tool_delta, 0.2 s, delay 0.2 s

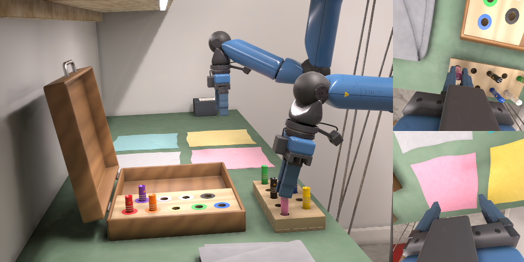R 74 288 1592, 0 100 0, -8 0 100, 94. L 176 361 983, -26 97 -2, -7 0 100, 16. Base. Camera 449, -1 22 98, 100 4 0

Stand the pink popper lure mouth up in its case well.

R500500500 L524502452500500500497 B500500500
